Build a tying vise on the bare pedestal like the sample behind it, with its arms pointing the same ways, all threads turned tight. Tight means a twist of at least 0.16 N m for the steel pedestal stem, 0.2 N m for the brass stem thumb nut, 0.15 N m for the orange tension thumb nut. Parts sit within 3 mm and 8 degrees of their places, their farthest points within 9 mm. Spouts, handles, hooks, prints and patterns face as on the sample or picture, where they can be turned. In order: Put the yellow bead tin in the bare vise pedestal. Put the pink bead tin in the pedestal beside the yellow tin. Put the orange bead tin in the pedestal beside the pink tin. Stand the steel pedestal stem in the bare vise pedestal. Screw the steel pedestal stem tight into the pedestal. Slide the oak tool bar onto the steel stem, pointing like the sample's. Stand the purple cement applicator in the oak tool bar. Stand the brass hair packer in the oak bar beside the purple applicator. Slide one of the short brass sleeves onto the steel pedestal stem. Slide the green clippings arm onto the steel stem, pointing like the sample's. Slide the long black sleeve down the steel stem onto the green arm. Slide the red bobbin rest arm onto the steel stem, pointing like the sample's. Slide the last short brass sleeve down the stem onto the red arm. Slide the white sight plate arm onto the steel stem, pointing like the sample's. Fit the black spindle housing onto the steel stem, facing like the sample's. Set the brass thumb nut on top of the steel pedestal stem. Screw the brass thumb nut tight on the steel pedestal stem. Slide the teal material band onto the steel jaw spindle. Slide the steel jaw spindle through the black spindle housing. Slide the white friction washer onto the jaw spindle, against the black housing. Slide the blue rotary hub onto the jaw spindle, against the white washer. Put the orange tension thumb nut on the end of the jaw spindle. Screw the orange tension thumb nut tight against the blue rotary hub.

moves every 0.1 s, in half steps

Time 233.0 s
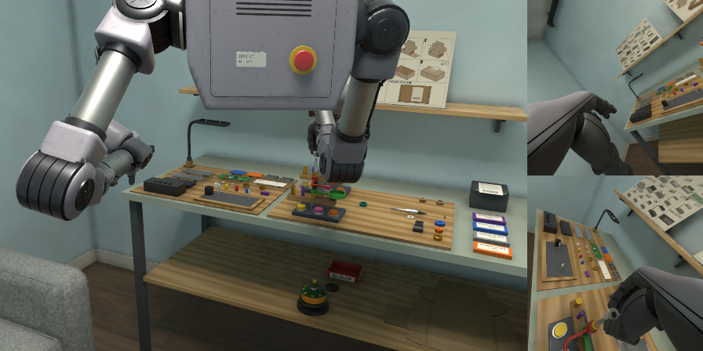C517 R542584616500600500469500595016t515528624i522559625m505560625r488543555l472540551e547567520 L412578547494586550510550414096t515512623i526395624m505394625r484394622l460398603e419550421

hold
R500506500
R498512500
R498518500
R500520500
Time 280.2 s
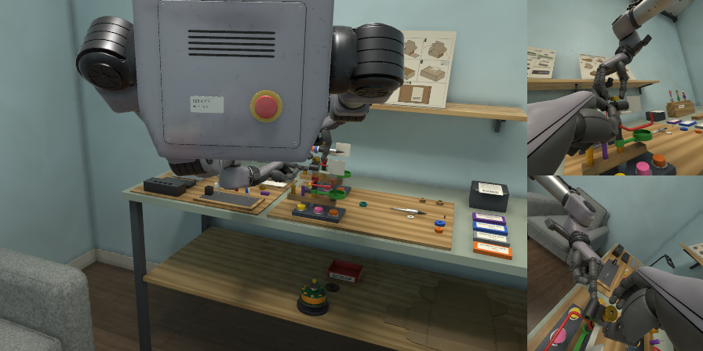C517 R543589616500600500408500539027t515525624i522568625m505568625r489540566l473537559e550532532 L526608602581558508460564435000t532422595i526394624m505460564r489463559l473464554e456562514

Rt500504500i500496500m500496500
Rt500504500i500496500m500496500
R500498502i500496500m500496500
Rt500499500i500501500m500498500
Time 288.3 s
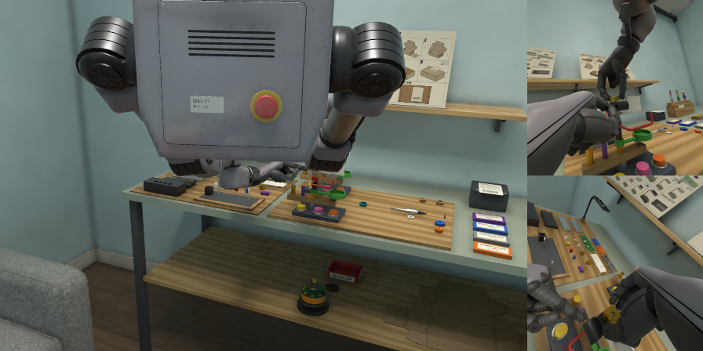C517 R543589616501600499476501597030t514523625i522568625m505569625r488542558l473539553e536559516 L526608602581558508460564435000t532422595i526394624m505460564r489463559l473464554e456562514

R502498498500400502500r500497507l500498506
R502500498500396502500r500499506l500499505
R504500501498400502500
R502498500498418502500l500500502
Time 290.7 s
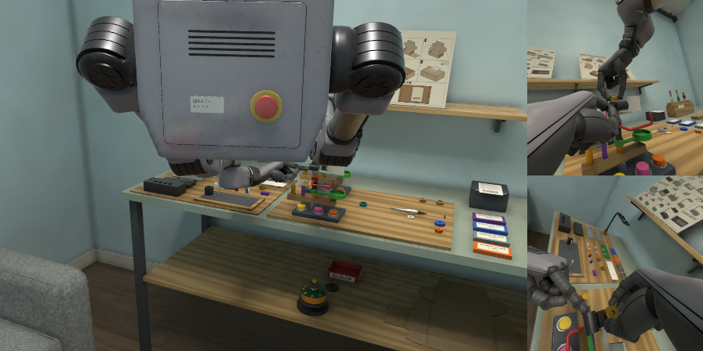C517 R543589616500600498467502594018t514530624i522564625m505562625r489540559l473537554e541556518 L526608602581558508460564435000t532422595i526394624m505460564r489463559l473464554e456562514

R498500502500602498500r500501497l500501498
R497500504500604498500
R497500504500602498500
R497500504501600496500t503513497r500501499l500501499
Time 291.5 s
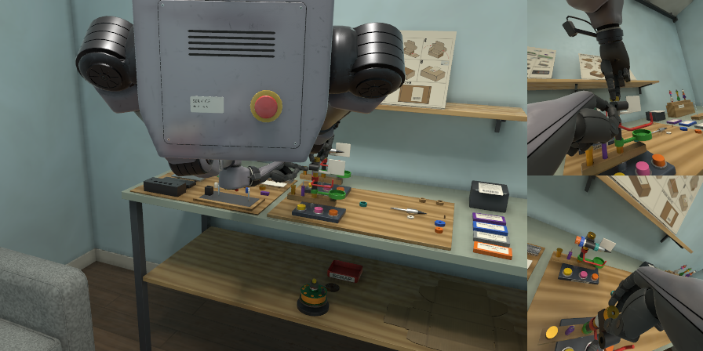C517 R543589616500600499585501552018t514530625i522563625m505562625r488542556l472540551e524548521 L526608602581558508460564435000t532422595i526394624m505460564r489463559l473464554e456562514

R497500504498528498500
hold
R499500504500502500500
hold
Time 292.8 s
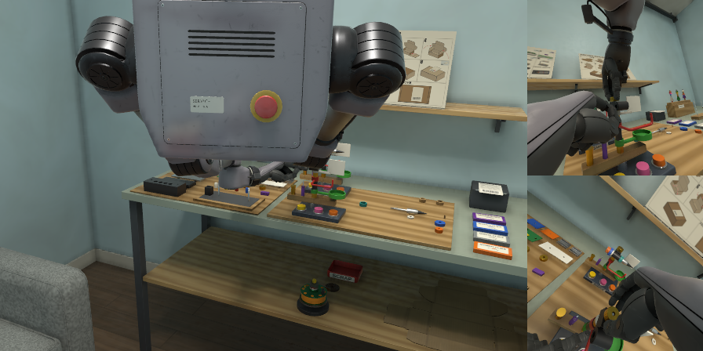C517 R542589616500600498538501592024t514527625i522566625m505565625r488543556l472540551e527557515 L526608602581558508460564435000t532422595i526394624m505460564r489463559l473464554e456562514

R502500498500400502500t501497499m500505500r500499505l501498505
R500500498500398502500t501499500i500502501m500502500r500499505l501498506
R500498500500398502500r500499505l500499505
R502498500500398502500r500499505
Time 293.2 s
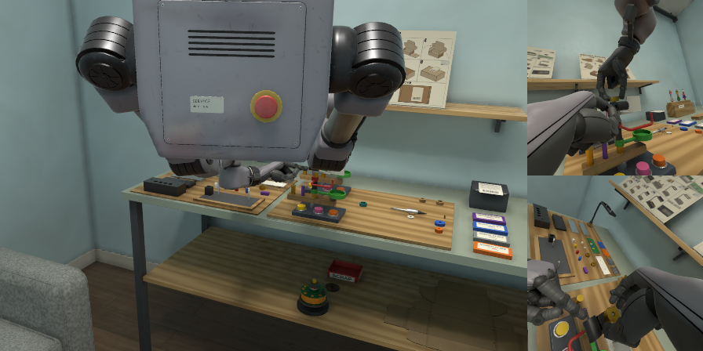C517 R542589616501600499467501595031t515524624i523570625m505570625r488541562l473538557e539557517 L526608602581558508460564435000t532422595i526394624m505460564r489463559l473464554e456562514

R504498501500398502500r500499504l500500502
R504500501498404502500
R502500500498420502500
R502498498497440504500
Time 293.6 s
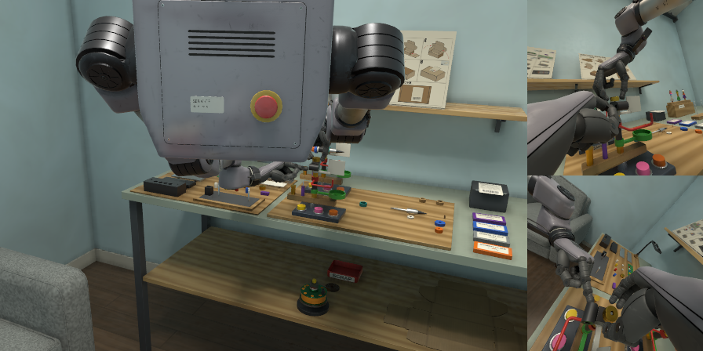C517 R543589616501600499416501554030t515524624i522569626m505569625r489540566l473538559e548541528 L526608602581558508460564435000t532422595i526394624m505460564r489463559l473464554e456562514

R501498496500464502500
R502498498500486500500
hold
hold
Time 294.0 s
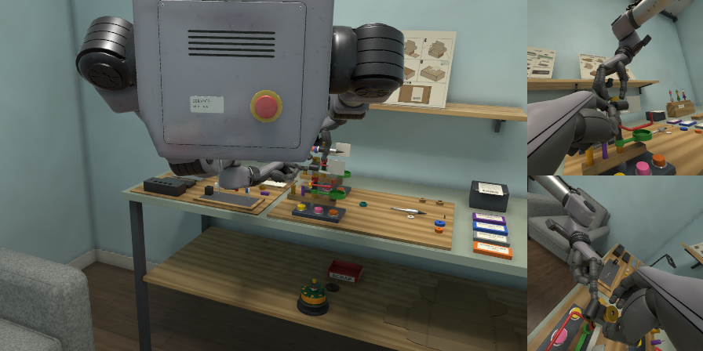C517 R543589616500600499408501539030t515524624i522569626m505569625r489540566l473538559e550530532 L526608602581558508460564435000t532422595i526394624m505460564r489463559l473464554e456562514

hold
hold
Rt500503500i500497500m500498500
R500502500t500505500i499494500m500496500
Rm500496500
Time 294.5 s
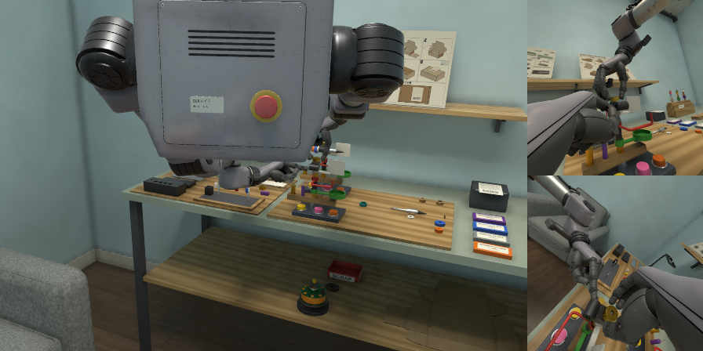C517 R543589616500600499408501539026t515526624i522567626m505568625r489540566l473538559e550530532 L526608602581558508460564435000t532422595i526394624m505460564r489463559l473464554e456562514

Rt500504500i499494500m500496500
Rt500504500i500499500m500496500
Rt500499500m500496500
Rm500496500
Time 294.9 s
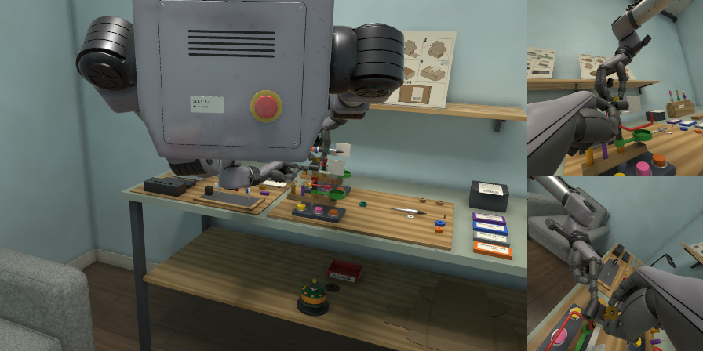C517 R543589616500600499408501539020t515528625i522565626m505563625r489540566l473538559e550530532 L526608602581558508460564435000t532422595i526394624m505460564r489463559l473464554e456562514

R500502500500504500500t500503499i500496499m500500499
R500502500500520500500t501508499i500494499m500498499r500500499l500500499
R500500498500536500500t501511498m500497499r500500497l500500497
R498500498500554500500i499494498m500497499
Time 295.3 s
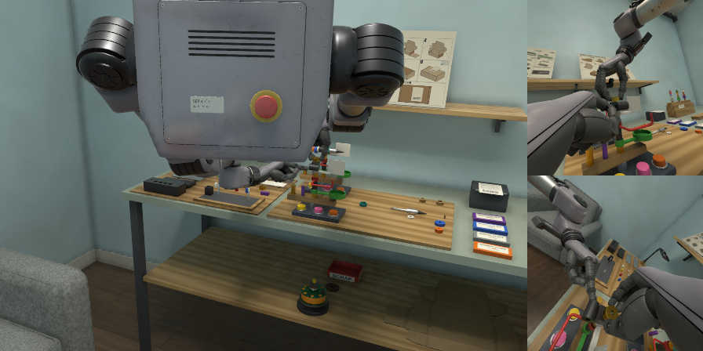C517 R543589616500600499414501551019t514529625i522564626m505562625r489540564l473538558e549540528 L526608602581558508460564435000t532422595i526394624m505460564r489463559l473464554e456562514

R498502500500576500500t502510498i499493498m500497499r500500497l500500498
R496502499500594500500t502511497i499492497m500496498r500500497l500500498
R496502499500600498500t502512497l500500498
R496502501500602498500r500500497l500500498
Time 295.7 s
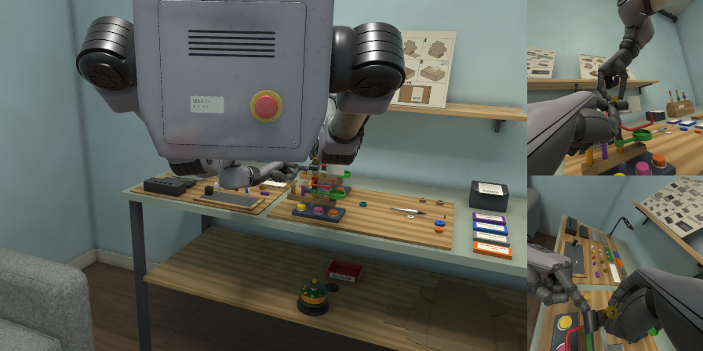C517 R543589616500600499460501592018t514529624i522563625m505562625r489540561l473538555e541556518 L526608602581558508460564435000t532422595i526394624m505460564r489463559l473464554e456562514

R498502502500602498500t503512497l500501498
R498502502500602498500r500501497l500501498
R496502501500602498500
R495500503500604498500r500501498l500501498
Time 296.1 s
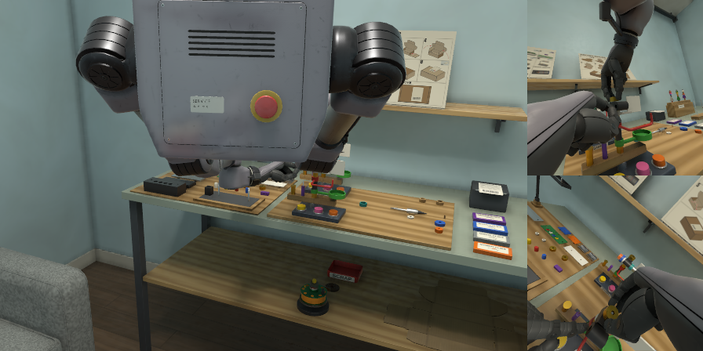C517 R543589616499600499532501595018t514529625i522563625m505562624r488541557l473539553e528558515 L526608602581558508460564435000t532422595i526394624m505460564r489463559l473464554e456562514

R495500503500602498500
R497500504500594498500
R497500504499578496500r500502499l500501499
R497500504498552498500
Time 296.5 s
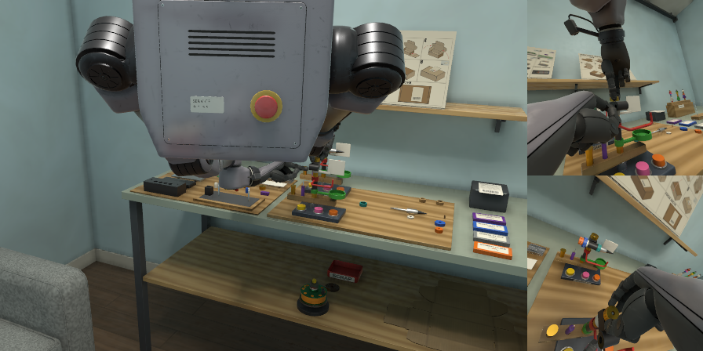C517 R543589616500600499583501555018t513529624i522563625m505562624r488542556l472540551e524548521 L526608602581558508460564435000t532422595i526394624m505460564r489463559l473464554e456562514

R497500504500526500500
hold
Rt505513497i499494499
hold
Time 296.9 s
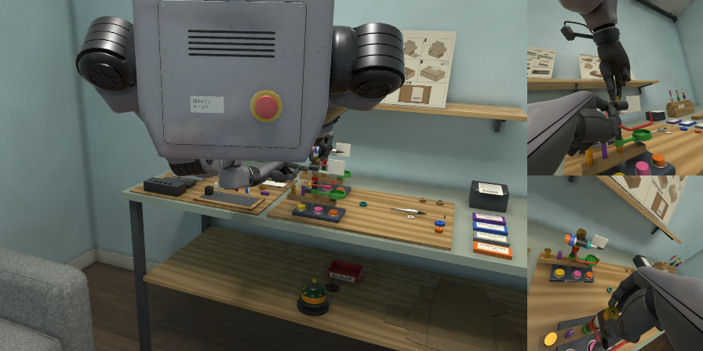C517 R543589616500600500589500545018t513529624i522563625m505562624r488543555l472540551e523544523 L526608602581558508460564435000t532422595i526394624m505460564r489463559l473464554e456562514

Rt503508498i500496499m500497499
R497498504t500501500i500499500m500499500
R497498504498488500500t499500500i500500499m500501500
R496498501498464500500t500499500i500501500
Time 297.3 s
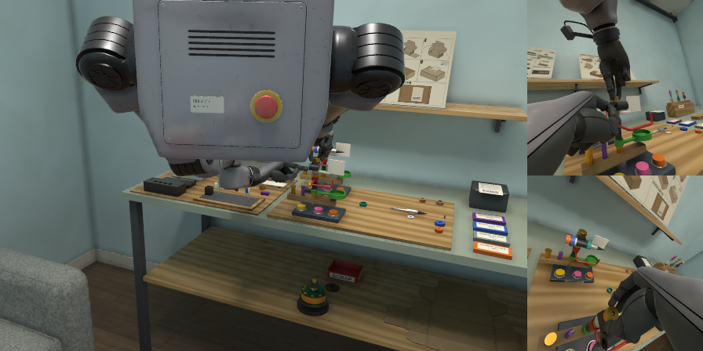C517 R543589616500600499588500547020t512528625i522563626m505563625r488543555l472540551e523545523 L526608602581558508460564435000t532422595i526394624m505460564r489463559l473464554e456562514

R496500501500438500500m500501500
R498500498500416500500t501499500i500502500m500501500
R500502498500404500500t500496500i500504500m500503500
R502500498500400502500t501496500i500505500m500505500r500498504l500499503
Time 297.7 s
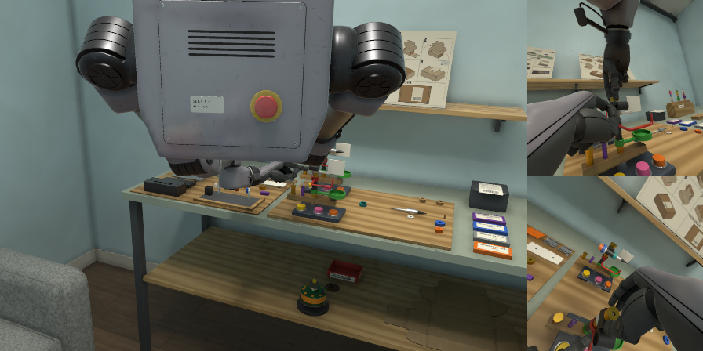C517 R542589616500600499550501586024t513526625i522565625m505565625r488543555l472540551e526556516 L526608602581558508460564435000t532422595i526394624m505460564r489463559l473464554e456562514

R502500498500398502500t501498500r500497506l501498505
R502498500500398500500m500502500r500498507l501498506
R500500500500398500500t501500500r500499506l500499505
R502498500500398502500l500500504
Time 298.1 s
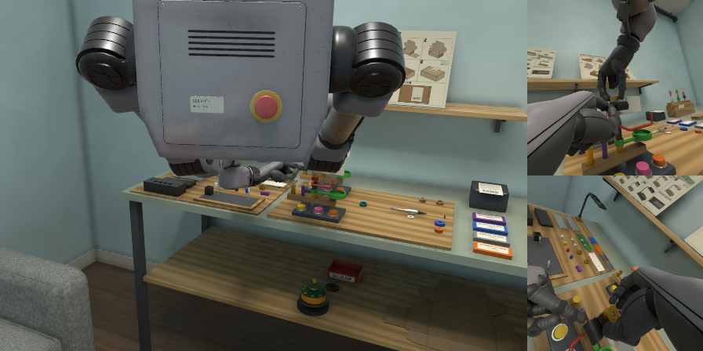C517 R542589616501600499480501598030t514524625i522569626m505569625r489541563l473538557e536558516 L526608602581558508460564435000t532422595i526394624m505460564r489463559l473464554e456562514

R502498498499398504500r500500503l500500502
R504498499497398504500
R502500500498404502500r500500501
R502498500500424502500
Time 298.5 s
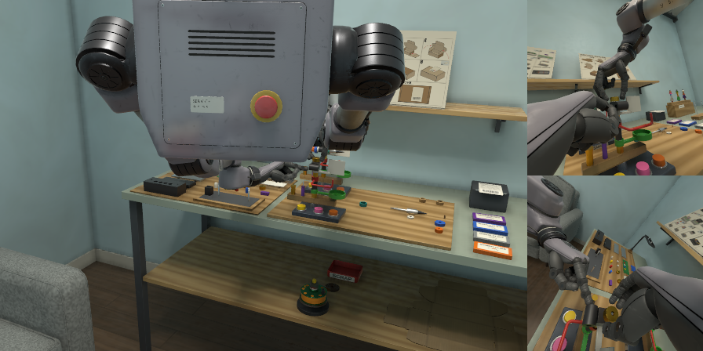C517 R543589616501600499420501560030t515524625i522569626m505569625r489540566l473538559e548545526 L526608602581558508460564435000t532422595i526394624m505460564r489463559l473464554e456563514

R502498498500448502500
R503498496500474502500
R500498498
R500502498498498500500
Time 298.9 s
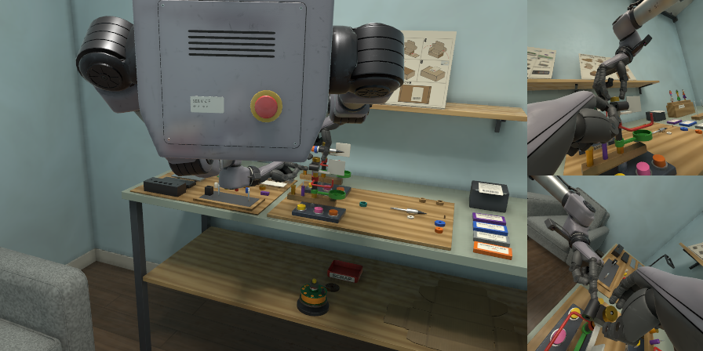C517 R543589616500600500408500540030t515524625i522569626m505569625r489540566l473538559e550532531 L526608602581558508460564435000t532422595i526394624m505460564r489463559l473464554e456562514

hold
hold
hold
Rt500504500i500497500m500498500
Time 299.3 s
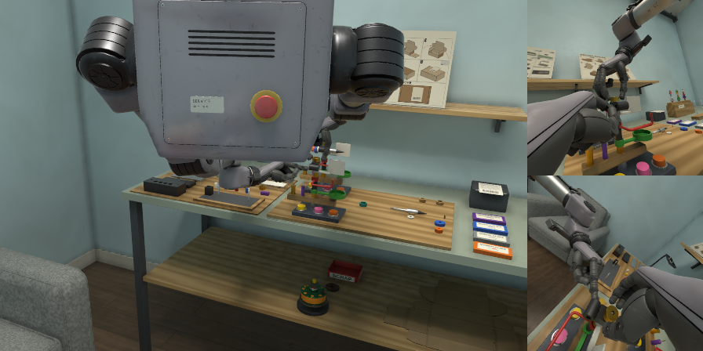C517 R543589616500600499408500539030t515524625i522569626m505569625r489540566l473538559e550531532 L526608602581558508460564435000t532422595i526394624m505460564r489463559l473464554e456562514

R500502502t500507500i499494500m500495500
hold
R500500502502500500500t500506500i499494500m500495500
Rt500500499i500499499m500495500
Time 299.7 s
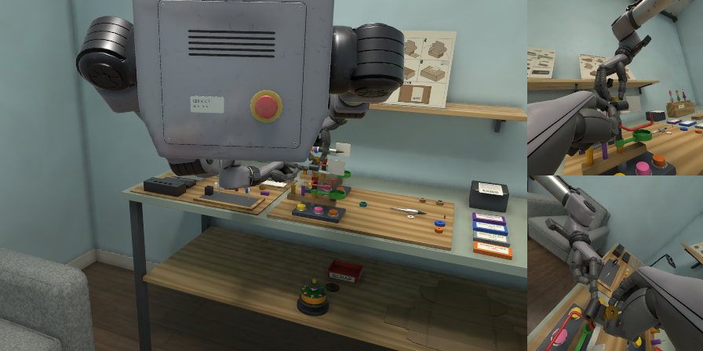C517 R543589616500600499408500539020t515529625i522564626m505564625r489540566l473538559e550530532 L526608602581558508460564435000t532422595i526394624m505460564r489463559l473464554e456562514

Ri500499499m500495500
R500500500t500505499i500497499m500500499
R500500500500504500500t501510498i500494499m500499499r500500499
R500500500500520500500t501513497i499494499m500498498r500500497l500500497
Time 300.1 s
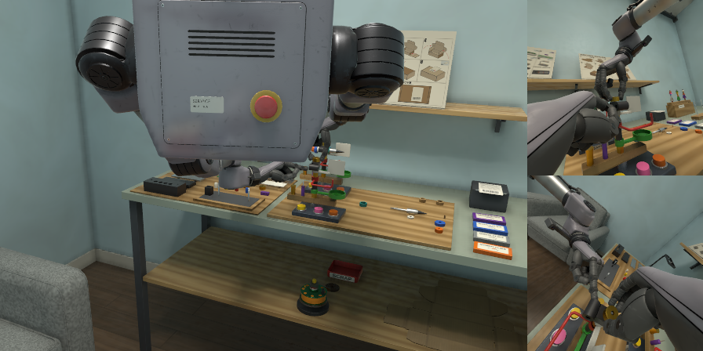C517 R543589616500600500408500540019t515529625i522564625m505563625r489540566l473538559e550532532 L526608602581558508460564435000t532422595i526394624m505460564r489463559l473464554e456562514

R498500500500538500500
R498500500500556500500i499493499m500496499r500500497
R498500502500576500500t502512497i499493498m500496499r500500497l500500498
R498500502500594500500t503514497i499492498l500500498
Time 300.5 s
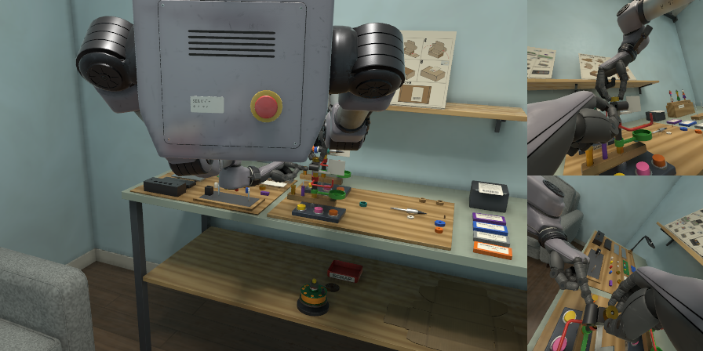C517 R543589616500600499431500572018t514529625i522563626m505562625r489540562l473538556e546550523 L526608602581558508460564435000t532422595i526394624m505460564r489463559l473464554e456562514

R498500500500600498500m500496498r500500497l500500498
R498500502500602498500l500501498
R498502502500600498500t503514496m500495498r500501497l500501498
R497502504500602498500l500501498
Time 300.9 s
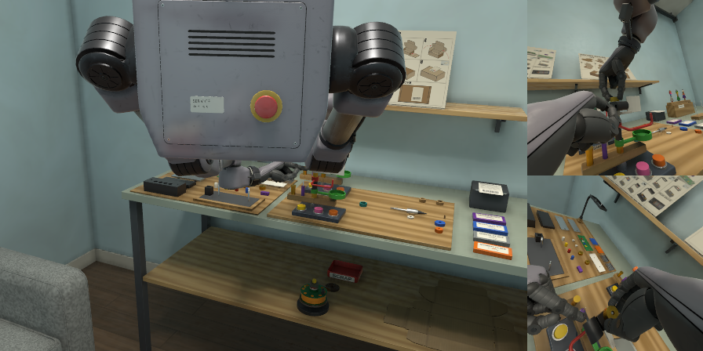C517 R543589616500600499496501600018t514530625i522563626m505562625r488541559l473539553e534559515 L526608602581558508460564435000t532422595i526394624m505460564r489463559l473464554e456562514

R497502504500600498500
R495500503500600498500r500501498l500501499
R495500503498602498500
R497500504498594498500
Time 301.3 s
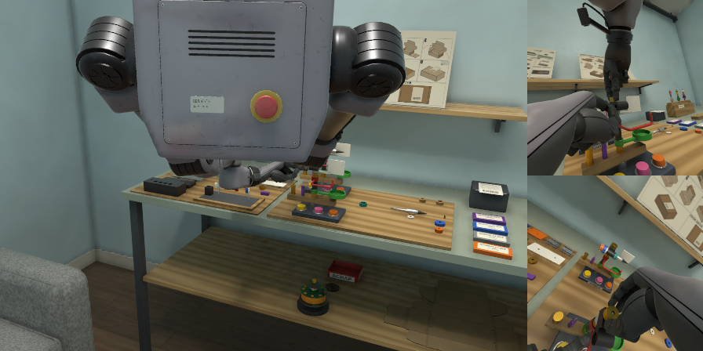C517 R543589616499600499563501578018t513529625i522562626m505562625r488542556l472540552e525554517 L526608602581558508460564435000t532422595i526394624m505460564r489463559l473464554e456562514

R497500504500578498500
R497500504500554498500
R497500504498528500500
Rt505515496r500501500l500501499
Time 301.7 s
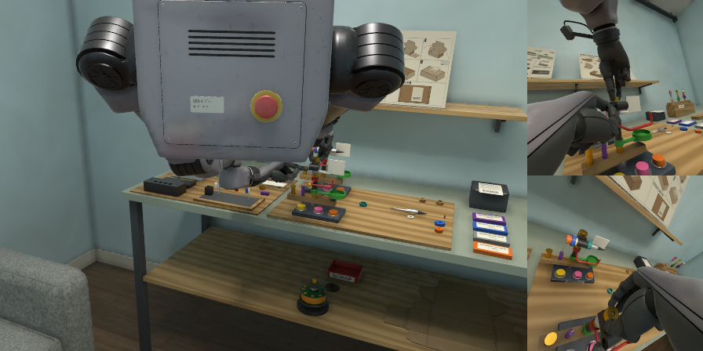C517 R543589616500600500589500546018t513529625i522562626m505562625r488542556l472540552e523544523 L526608602581558508460564435000t532422595i526394624m505460564r489463559l473464554e456562514

R498500502
hold
hold
Rt503509498i500496499m500497499
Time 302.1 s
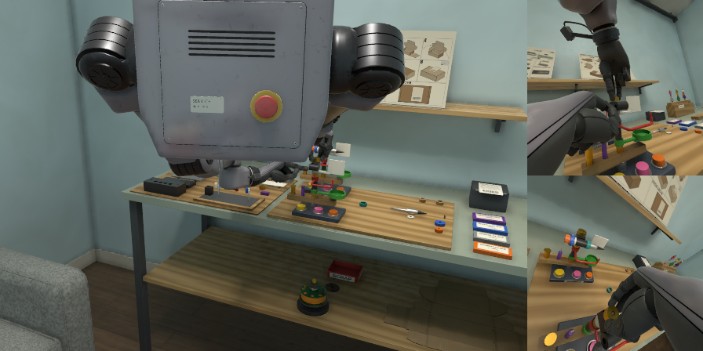C517 R543589616500600500589500545018t513529625i522562626m505562625r488543556l472541551e523544524 L526608602581558508460564435000t532422595i526394624m505460564r489463559l473464554e456562514

R497498504500494500500t500502500i500499500m500499500
R498498502500472500500t500499500i500501500m500501500
R496498501500446500500
R498500500498420500500t501500500i500501500m500501500
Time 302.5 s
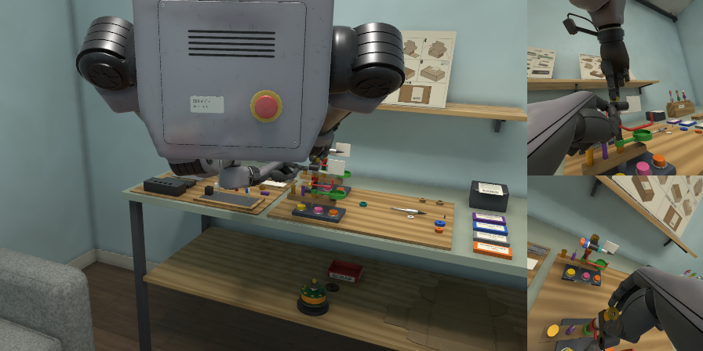C517 R542589616500600500574500567021t513528625i522564626m505564625r488543556l472541551e523550520 L526608602581558508460564435000t532422595i526394624m505460564r489463559l473464554e456562514

R500500500498406500500t500499500i500501500
R500500498500402500500t500496500i500504500m500503500
R500500498500398502500t501495499i501506499m500507499r500498504l500498503
R502500498500398502500t501497499m500505499r500499505l501497505
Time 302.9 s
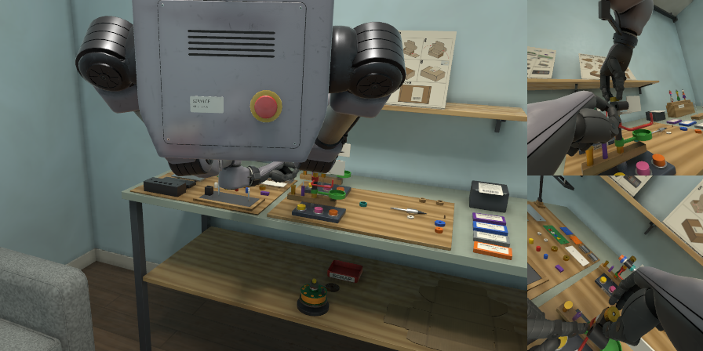C517 R542589616500600499513501599030t514524625i522568625m505569625r488542558l472539552e529559515 L526608602581558508460564435000t532422595i526394624m505460564r489463559l473464554e456562514

R502498500500400502500t501499500m500502500r500499505l501498506
R502498500500398502500t501501500r500499505l500499505
R502500500500398502500r500499505l500500504
R504500499500398502500r500499504
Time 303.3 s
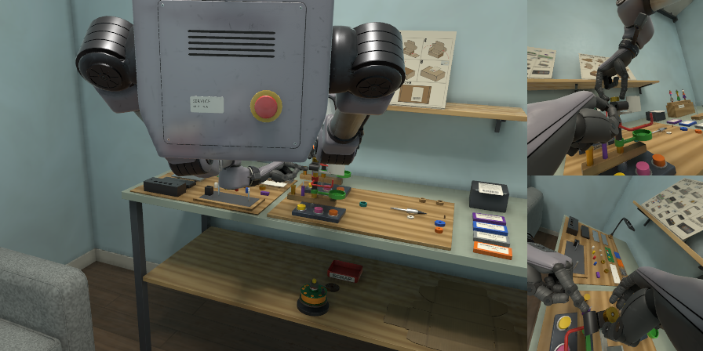C517 R542589616501600500443501582031t515524624i523570625m505570625r489541565l473538559e542555519 L526608602581558508460564435000t532422595i526394624m505460564r489463559l473464554e456562514

R504498499500402502500i500499500
R502498500498418502500
R502498500498440502500
R500498498498466502500
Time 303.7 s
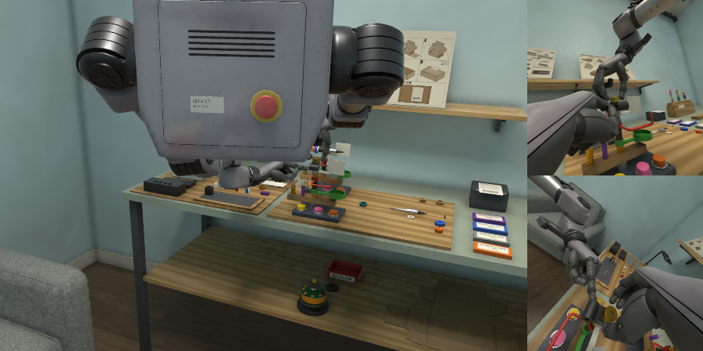C517 R543589616500600500409500541030t515524624i522569625m505569625r489540566l473538559e549535530 L526608602581558508460564435000t532422595i526394624m505460564r489463559l473464554e456562514

hold
R501502496500498500500
hold
R500500500
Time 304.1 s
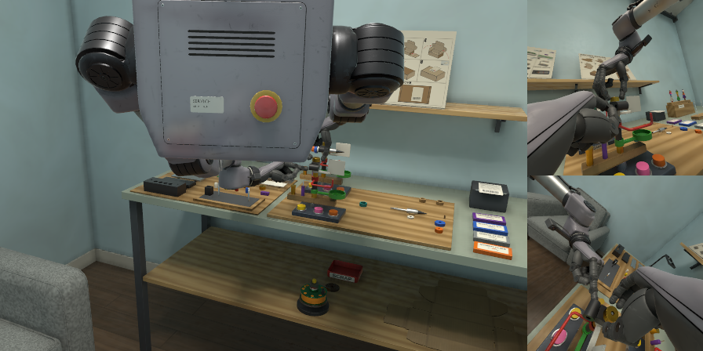C517 R543589616500600500408500539030t515524624i522569625m505569625r489540566l473538559e550532532 L526608602581558508460564435000t532422595i526394624m505460564r489463559l473464554e456562514

hold
hold
R500502500t500502500i500499500m500499500
Rt500505500i500496500m500495500
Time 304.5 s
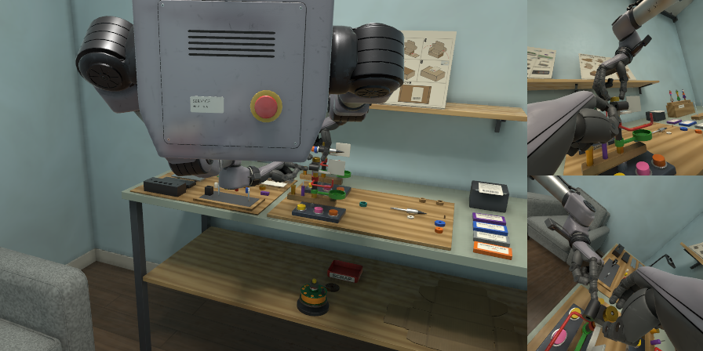C517 R543589616500600499408500539028t515525624i522568625m505569625r489540566l473538559e550531532 L526608602581558508460564435000t532422595i526394624m505460564r489463559l473464554e456562514

R500502500
Rt500505500i500496500m500495500
Rt500499500i500496500m500495500
R500500500t500499500i500496500m500495500
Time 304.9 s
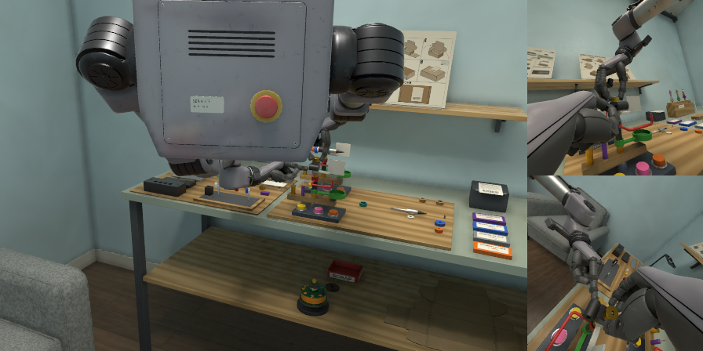C517 R543589616500600499408500539021t515527625i522564625m505563625r489540566l473538559e550531532 L526608602581558508460564435000t532422595i526394624m505460564r489463559l473464554e456562514

Rt500501500i500501500m500499500
R502500500500502500500t501507498i500500499
R502500500500520500500t501512497i500498499m500498498r500500497l500500498
R500502500500538500500t501513497i500495499m500495498
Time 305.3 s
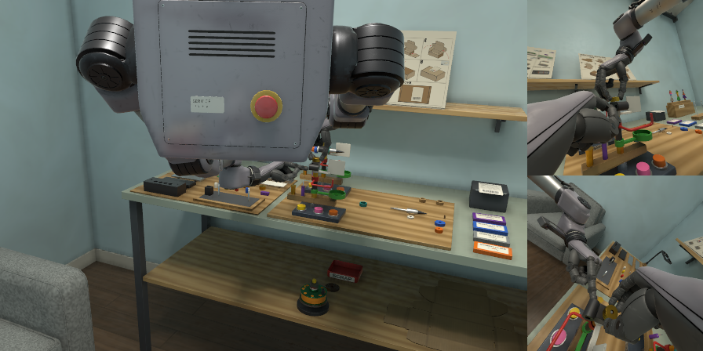C517 R543589616500600499412500548018t515530624i522565625m505562625r489540564l473538558e550535530 L526608602581558508460564435000t532422595i526394624m505460564r489463559l473464554e456562514

R496502497500554500500t500510498i499493499m500495498r500500497l500500497
R496500499500576498500r500500497
R496502499500594498500t502510497l500500498
R496502501500602500500r500500497l500500498
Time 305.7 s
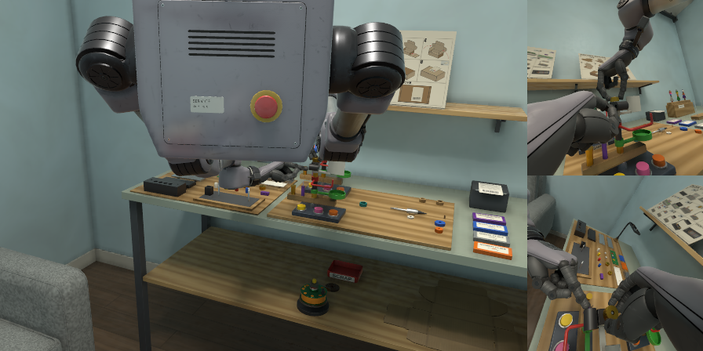C517 R543589616501600499451501587018t514530624i522563625m505562625r489540561l473538556e544554520 L526608602581558508460564435000t532422595i526394624m505460564r489463559l473464554e456562514

R498502502500604500500
R496502501500602498500i500495498r500501497l500501498
R496502501500604498500
R496502501500604498500t503511497r500501498l500501498
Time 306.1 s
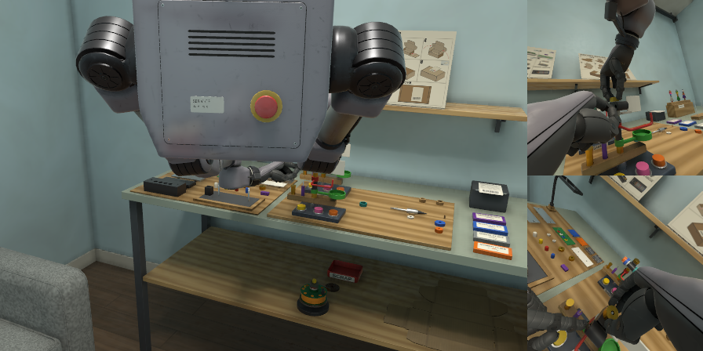C517 R543589616499600499523501597018t514529624i522563625m505562625r488541558l473539553e531559515 L526608602581558508460564435000t532422595i526394624m505460564r489463559l473464554e456562514

R495500503500604498500
R495500503500600498500r500501499l500501498
R497500504500594498500
R497500504500578498500
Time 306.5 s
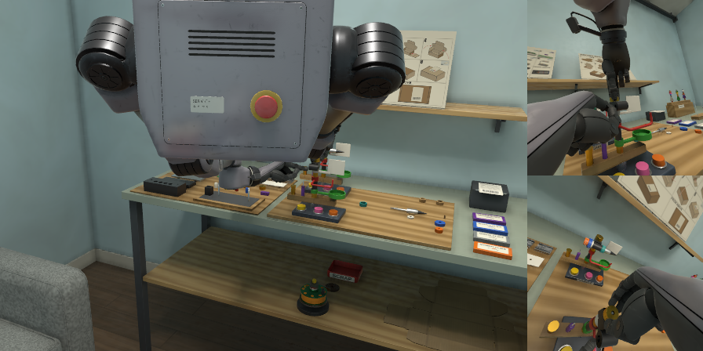C517 R543589616499600499580501561018t514529624i522563625m505561625r488542556l472540551e524551519 L526608602581558508460564435000t532422595i526394624m505460564r489463559l473464554e456562514

R497500504500554498500
R497500504500526498500
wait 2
R497500504500500500500
hold
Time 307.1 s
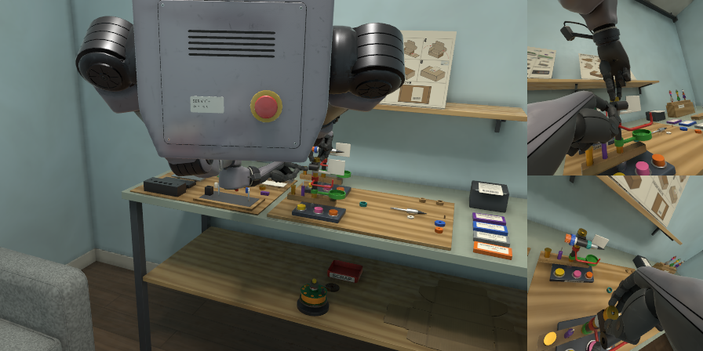C517 R543589616500600499589500545018t514529624i522563625m505562625r488542556l472540551e523545523 L526608602581558508460564435000t532422595i526394624m505460564r489463559l473464554e456562514

hold
R497498504t503507498i500497499m500498499
R497498504500494500500t500501500i500499500m500499500
R497498504500472500500t500499500i500501500m500501500
R495498503500446502500
